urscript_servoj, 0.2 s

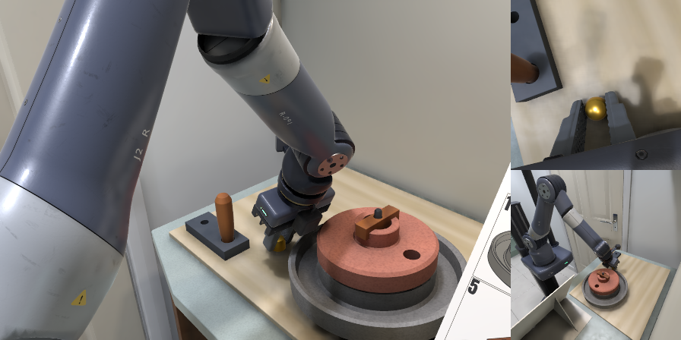R joints -17 47 92 41 41 78, 485 234 33, 0 45 -89, 100 -3 -2, 23. Torso joints 528. Base. Camera 101 -286 486, 50 74 -45, 81 -59 -7
servoj([-0.3022, 0.8143, 1.6026, 0.7218, 0.7138, 1.3566])
rq_move(201)
set_torso([0.528])
set_base([0.000, 0.000, 0.0000])

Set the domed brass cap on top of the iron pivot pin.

servoj([-0.3003, 0.7447, 1.6155, 0.6850, 0.7393, 1.4461])
rq_move(254)
